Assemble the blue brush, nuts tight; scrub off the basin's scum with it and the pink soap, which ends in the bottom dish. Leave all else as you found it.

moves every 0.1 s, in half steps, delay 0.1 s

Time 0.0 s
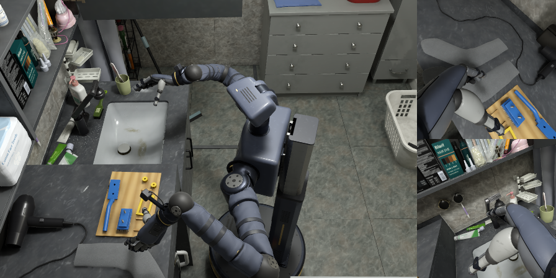C550 R424788555436551442427485566096t515488623i521606624m504606625r487607622l472604602e507817621 L432788403447568551541468585096t515512623i521394624m504394625r487393622l472396602e530786365

hold
R500496500 L500496500
R500488500e500488500 L500488500e500488500
R500476500e502476501 L500478500e502476501
R502466501e502466501 L500466500e502464501
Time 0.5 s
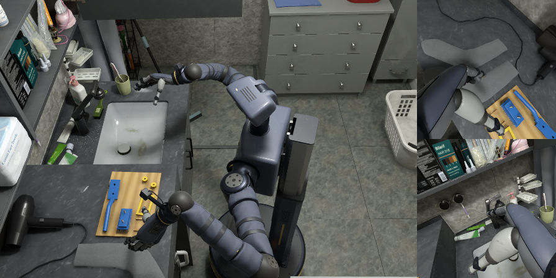C550 R424786555437551442427485566096t515488623i521606624m504606625r487607622l472604602e507816621 L432786403447568551541468585096t515512623i521394624m504394625r487393622l472396602e530785365

R502458501e498460499 L502456501e498460499
R500448500e496452499 L502446501e494456500
R500448500e496452499 L500448500e496456499
R500456500e500456500 L498456499e500456500
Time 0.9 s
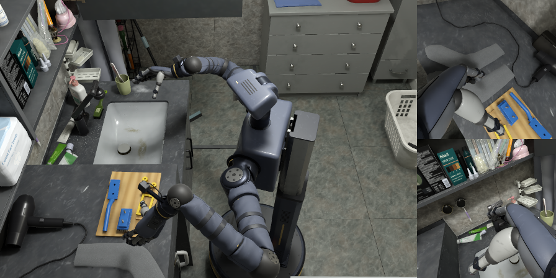C550 R424776555436551442427485566096t515488623i521606624m504606625r487607622l472604602e506808621 L432776403447568551540468586096t515512623i521394624m504394625r487393622l472396602e529777365

R500458500e500458500 L500460500e500458500
R500458500e500458500 L502458501e500458500
R500458500e500456500 L500456500e500456500
R500458500e502456501 L500456500e500456500
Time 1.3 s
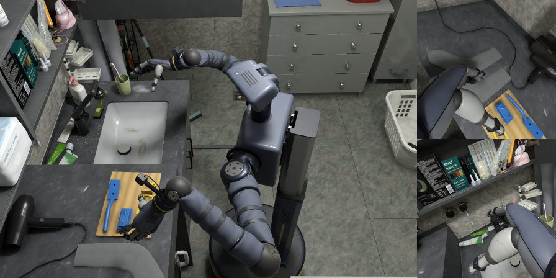C550 R424767555437551442427485566096t515488623i521606624m504606625r487607622l472604602e506798621 L432767403447568551541468585096t515512623i521394624m504394625r487393622l472396602e529768365

R499456502e502456501 L500456500e500456500
R500452500e500454500 L500454500e500454500
R500454500e500454500 L500454500e502454501
R500456500e500456500 L500454500e500456500
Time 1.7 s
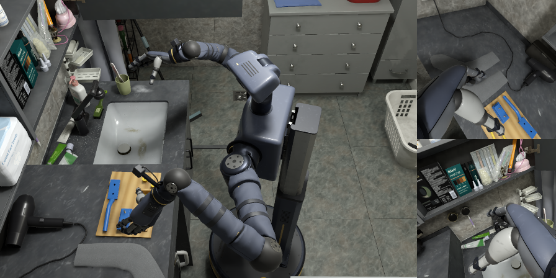C550 R424757555436551442427485566096t515488623i521606624m504606625r487607622l472604602e506789621 L432757402447568551541468585096t515512623i521394624m504394625r487393622l472396602e529758365

R502456501e500458500 L500456500e500456500
R502456501e500458500 L499458502e500456500
R500460500e502458501 L502460501e502458501
R500460500e502458501 L502458501e502458501
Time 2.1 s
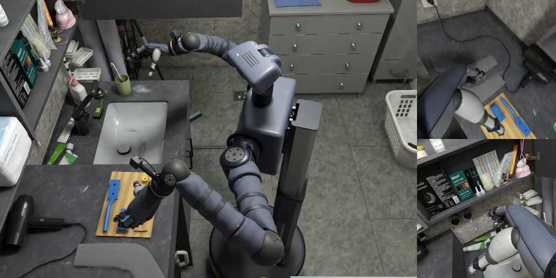C550 R424748555437551442427485566096t515488623i521606624m504606625r487607622l472604602e506779621 L432748403447568551541468585096t515512623i521394624m504394625r487393622l472396602e529748365

R500462500e502460501 L500462500e502458501
R500470500e504468501 L500472500e506462500
R500484500e504480501 L500484500e504478499
Le502492501
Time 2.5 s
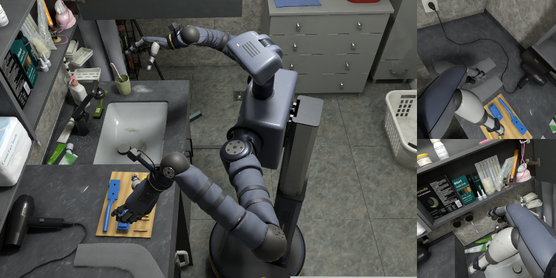C550 R424741555436551442427485566096t515488623i521606624m504606625r487607622l472604602e507771621 L432741403447568551541468585096t515512623i521394624m504394625r487393622l472396602e530740365

L500498500
hold
hold
hold
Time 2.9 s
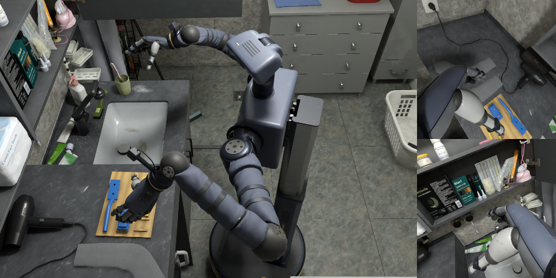C550 R424741555437551442427485566096t515488623i521606624m504606625r487607622l472604602e507770621 L432741403447568551541468585096t515512623i521394624m504394625r487393622l472396602e530739365

hold
R501500496498498499500
R502500488492494497500
R506502477486490497500e505500504
R509504467479486495500e507498505
